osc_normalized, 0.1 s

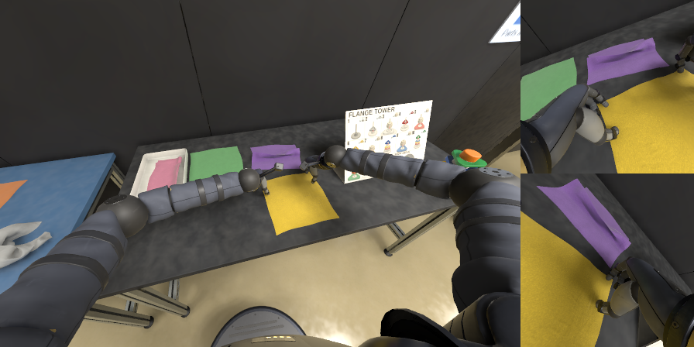R 623 -306 16, -1 -9 -100, 99 12 -2, 29, tips 15 17 124, 15 79 126, 7 44 74, -10 41 66, -22 39 60. L 590 -100 15, 3 -38 -93, -99 -11 2, 29, tips 15 -17 124, 15 -78 125, 7 -44 74, -10 -40 67, -21 -39 60. Base. Head -8 46. Camera 128 -12 581, 69 -10 -72, -14 -99 0

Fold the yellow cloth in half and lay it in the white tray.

[-0.015, -0.002, 0.028, 0.000, 0.000, 0.000, 0.39, 0.000, 0.000, 0.000, 0.005, -0.010, 0.002, 0.000, 0.000, 0.000, 0.000, 0.000, 0.000, 0.000, 0.000, 0.000, -0.013, -0.002, 0.030, 0.000, 0.000, 0.000, 0.33, 0.000, 0.000, 0.000, 0.000, 0.000, 0.000, 0.000, 0.000, 0.000, 0.000, 0.000, 0.000, 0.000, 0.000, 0.000, 0.000, 0.000, 0.000, 0.000, 0.000]
